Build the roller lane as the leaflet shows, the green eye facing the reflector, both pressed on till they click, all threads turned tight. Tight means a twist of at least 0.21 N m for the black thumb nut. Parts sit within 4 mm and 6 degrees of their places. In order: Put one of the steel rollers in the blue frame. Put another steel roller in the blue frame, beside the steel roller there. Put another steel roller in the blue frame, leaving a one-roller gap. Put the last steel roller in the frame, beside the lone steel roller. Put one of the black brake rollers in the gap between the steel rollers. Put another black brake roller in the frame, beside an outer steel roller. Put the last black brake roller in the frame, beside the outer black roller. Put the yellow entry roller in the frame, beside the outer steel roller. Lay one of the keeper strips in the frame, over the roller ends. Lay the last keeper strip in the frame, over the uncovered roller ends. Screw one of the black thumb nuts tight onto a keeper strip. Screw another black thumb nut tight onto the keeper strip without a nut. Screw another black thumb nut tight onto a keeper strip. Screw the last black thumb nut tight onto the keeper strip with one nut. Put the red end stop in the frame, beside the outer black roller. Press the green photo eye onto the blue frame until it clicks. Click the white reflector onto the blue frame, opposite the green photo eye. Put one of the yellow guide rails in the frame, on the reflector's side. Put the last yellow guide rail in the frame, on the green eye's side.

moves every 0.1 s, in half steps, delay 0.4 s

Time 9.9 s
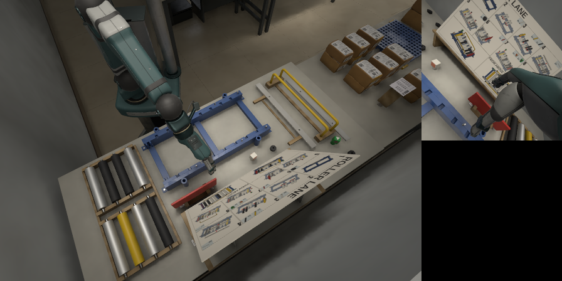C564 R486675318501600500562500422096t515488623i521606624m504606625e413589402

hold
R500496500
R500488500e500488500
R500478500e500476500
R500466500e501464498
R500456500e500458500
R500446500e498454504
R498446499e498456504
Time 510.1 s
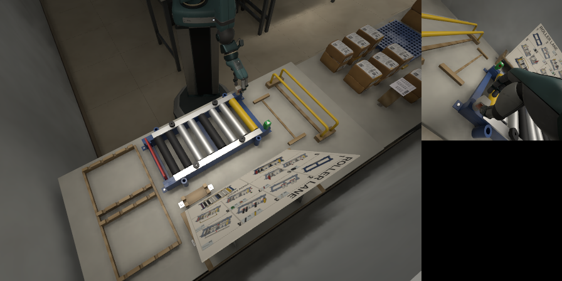C564 R529693418501600494548494412031t515525624i521570625m504571625e500558466

R581498469540550485500i500500501
R581496469539552489500
R582496471537552490500
R580496472534554493500
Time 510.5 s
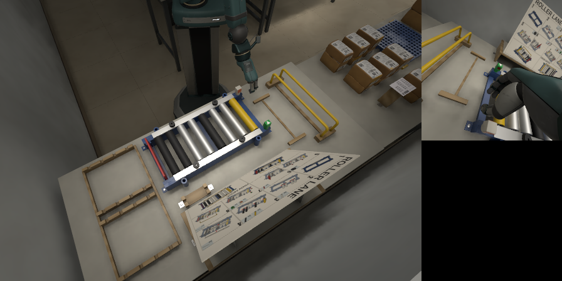C564 R545689412517597519521515403026t515528624i521569625m504569625e503559467

R580498472533556497500
R580498472533556500500
R582498474530558503500
R582496474527558505500
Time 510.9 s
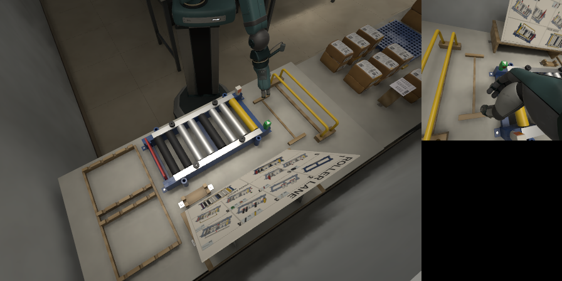C564 R562688407534588535487541410029t515525624i521569626m504569625e511566463

R580496475525558510500
R575500478521552511500
R563506480515544511500
R539514489508528506500
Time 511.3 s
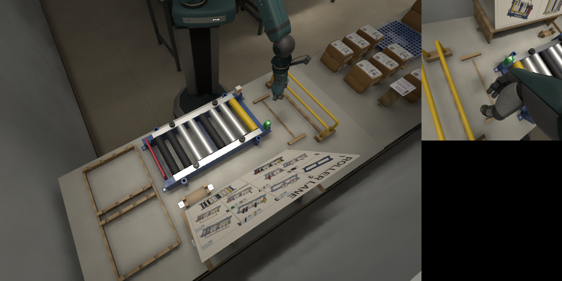C564 R580687401547580536453558433029t515525624i521569626m504569625e520577459

R516520496503512503500
R504514499
hold
hold
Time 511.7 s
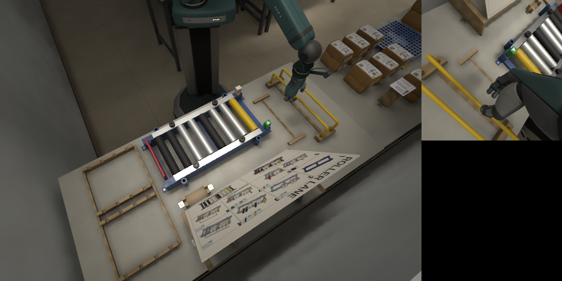C564 R593689397552580531432560459029t515525624i521569626m504569625e529593456

hold
R505516506500498500500
R512534510
R516542512500496500500
R517536509
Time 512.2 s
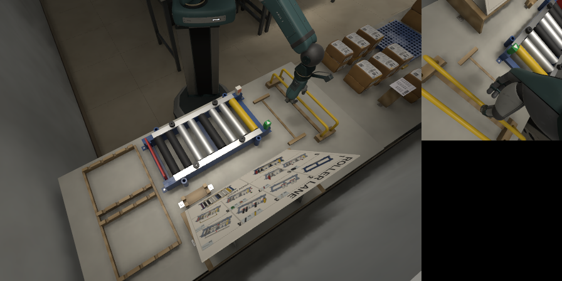C564 R594691397552580530431560460029t515525624i521569626m504569625e529595455

R512528508500498500500
R510520507500498500500
hold
R501502501
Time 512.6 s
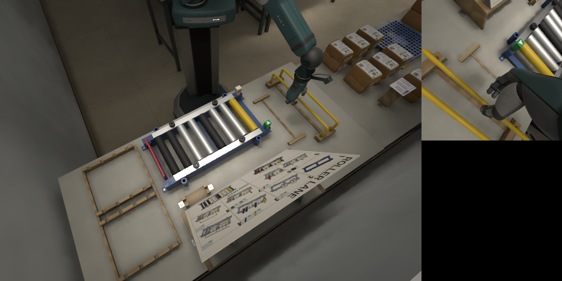C564 R596697399551580531432560458029t515525624i521569626m504569625e532600455

hold
R500500500
hold
hold
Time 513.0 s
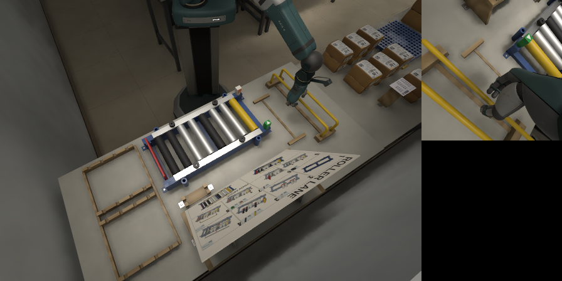C564 R598701400551580532432560457029t515525624i521569626m504569625e533602455

Rt500503501i500494500m500495500
hold
Rt500504500i500493499m500495500
Rt500505500i500493500m500495500
Rt500505500i500494500m500495500
Rt500504500i500495500m500495500
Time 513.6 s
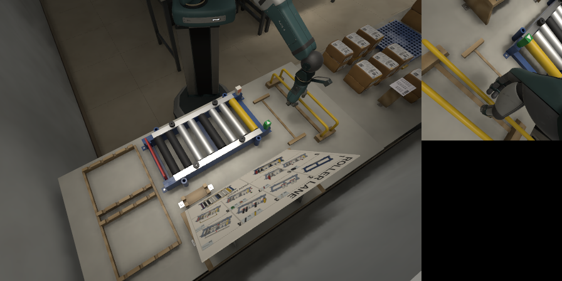C564 R598701400551580532432560457023t515527625i521565626m504565625e533602455

Rt500505500i500493500m500495500
Rt500505500i500497500m500495500
Rt500500499i500499499m500495500
Rt500503499i500498499m500499500
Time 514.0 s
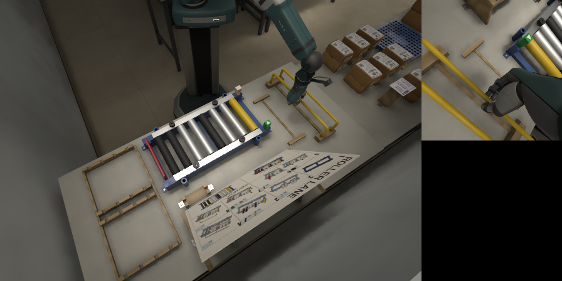C564 R598701400551580532432560457012t515532625i521558626m504559625e533602455

Rt500508498i499492498m500499499
Rt501513497i499490497m500498498
Rt501515495i499488496m500496497
Rt501515496
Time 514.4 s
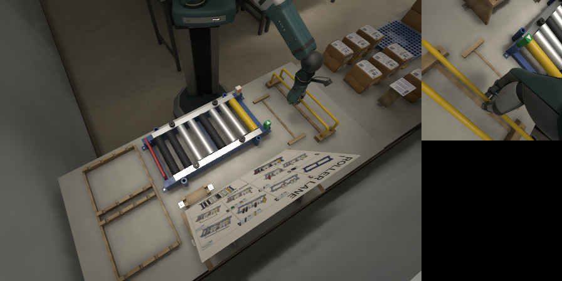C564 R598701400551580532432560457010t515531625i522556626m504556626e533602455

Rm501496498
hold
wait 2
Ri499493498
hold
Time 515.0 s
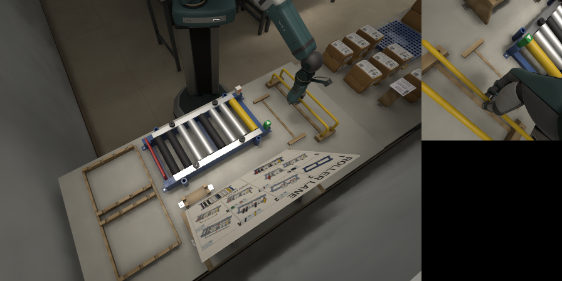C564 R598701400551580532432560458007t515533625i522555626m505556625e533602455

hold
Ri499492497
Rt500513495
hold
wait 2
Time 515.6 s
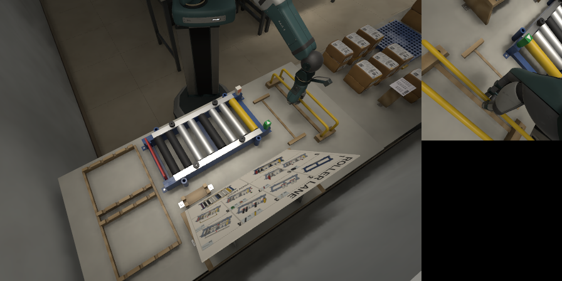C564 R598701400551580532432560457007t515534624i521556627m505556625e533602455

R500494500
R500488500
R500486500
R500486500
R499490499
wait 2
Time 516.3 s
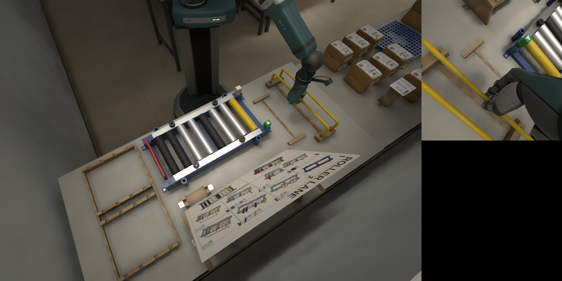C564 R598699400551580532432560457007t515534624i521556627m505556625e533601456

R500498500
R500496500
R499480501
R496462501
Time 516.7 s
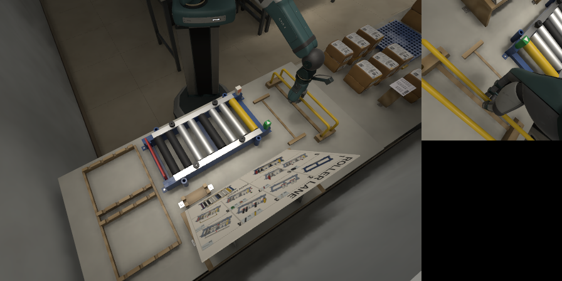C564 R598698400551580532432560458007t515534624i521556627m505556625e532601456

R486446499
R469440496500502500500
R445450496500506500500
R427462497500510500500
R417468498500514500500
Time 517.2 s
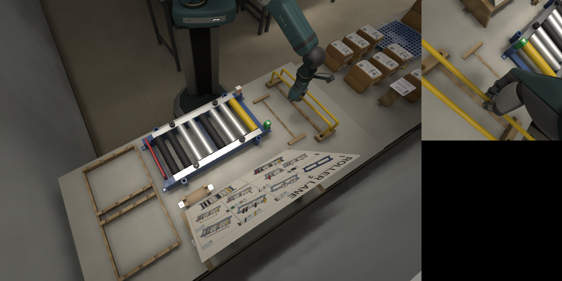C564 R597693400551580532432560457007t514534624i521556627m505557625e531596457

R414470495500518500500
R411474495501524501500
R410476496501528501500
R407478499500532500500
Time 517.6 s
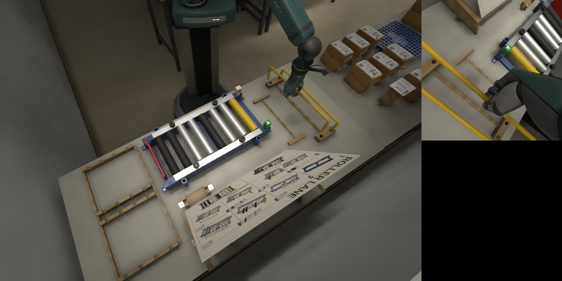C564 R586684399553580529431560461007t514535624i521556627m505557626e523582458

R404478499500534500500
R401480499501536501500
R400484497501538501500
R397486497501538501500
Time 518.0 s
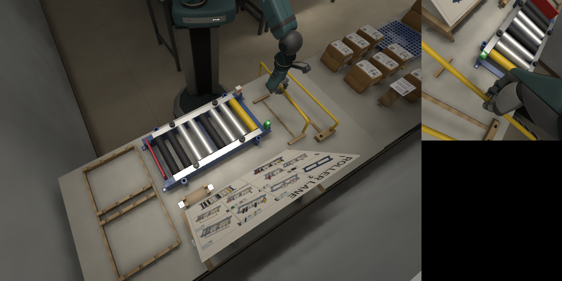C564 R567679398557580519425560474007t514535624i521556627m505557625e513570460

R394488497500538500500
R391490497500538500500
R390494495500538500500
R390498495501538501500
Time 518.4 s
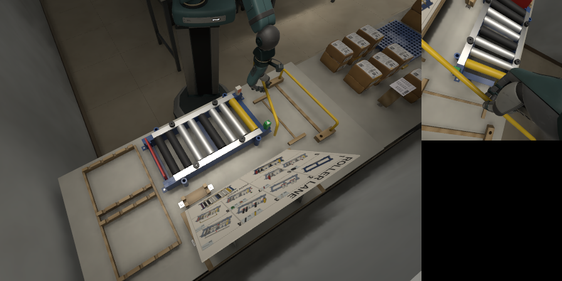C564 R547675397560580503420560495007t514535624i521556627m505557625e502562463

R390500495501538501500
R390502498500538500500
R391504497500538500500
R391508497500536500500
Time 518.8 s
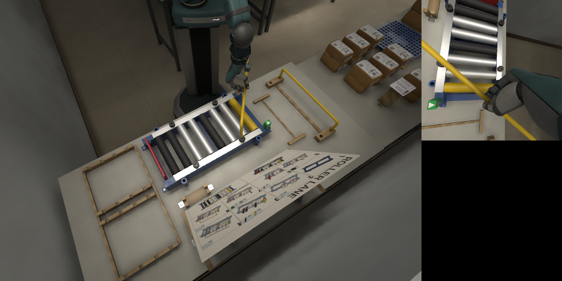C564 R524673395559580486422561517007t514535624i521556627m505557625e492556465

R390512495500534500500
R390514495500534500500
R393516496503534500500
R407520496501532499500
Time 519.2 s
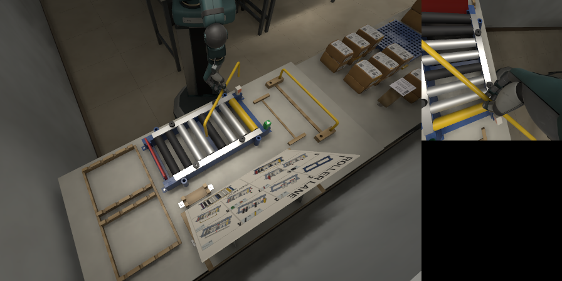C564 R501674394553580471430560537007t514535624i521556627m505557626e482554465

R425524496500530500500
R455526498500526500500
R482524501500522500500
R499514501500518500500
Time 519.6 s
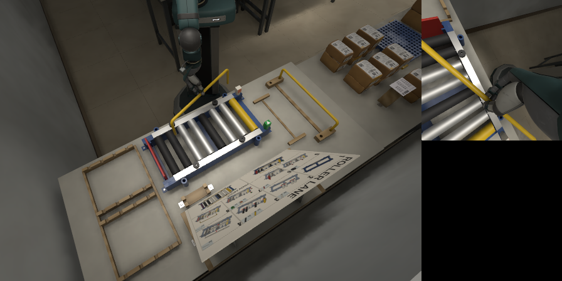C564 R478677393545580460441560554007t514535624i521556627m505557625e474556463

R504504502500516500500
R501498501500512500500
R501498501500508500500
R500498500500506500500
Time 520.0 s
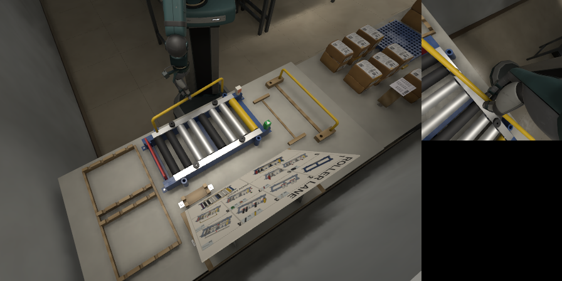C564 R469683392537580452451560563007t514535624i521556627m505557626e471558461

hold
hold
hold
R498500504
